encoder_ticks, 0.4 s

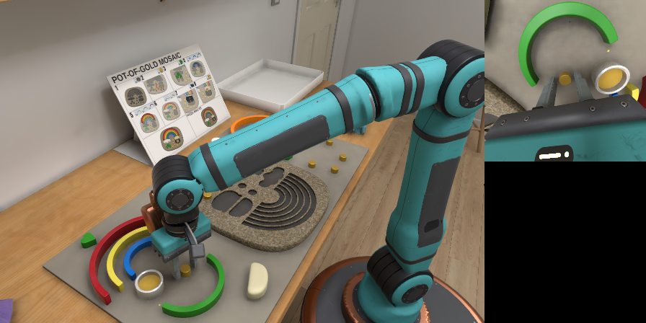R joints -64 2 109 0 68 64, 319 543 31, 0 1 -100, -1 100 1, 35. Camera -124 783 645, 61 -55 -57, -65 -76 2
1314,2075,3286,2050,2827,2775,35

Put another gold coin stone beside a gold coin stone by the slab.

1314,2076,3286,2051,2826,2775,0
